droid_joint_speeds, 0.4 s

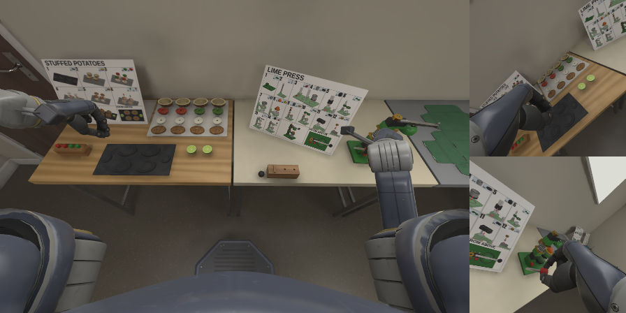R joints 96 35 -82 119 -2 -79 45, 433 -452 218, 22 -24 -94, 65 -68 33, 2, tips 15 35 124, 16 59 126, 6 45 63, -10 43 56, -22 42 50. L joints 93 76 -63 116 83 -83 9, 399 359 334, 0 0 -100, -99 17 0, 0, tips 16 -49 121, 21 -54 126, 6 -47 124, -10 -43 56, -22 -42 51. Torso joints 672. Base. Head 0 58. Camera 101 0 699, 53 0 -85, 0 -100 0

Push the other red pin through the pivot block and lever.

[-0.07, 0.03, 0.45, -0.25, 0.23, 0.17, 0.34, 1.00, 0.000, 0.000, 0.000, 0.000, 0.000, 0.000, 0.000, 0.000, 0.000, 0.000, 0.000, 0.000, 0.000, 0.000, 0.000, 0.00, 0.01, 0.01, 0.00, 0.01, 0.00, 0.00, 1.00, 0.000, 0.000, 0.000, 0.000, 0.000, 0.000, 0.000, 0.000, 0.000, 0.000, 0.000, 0.000, 0.000, 0.000, 0.000, -0.002, 0.000, 0.000, 0.000, 0.00, 0.00]
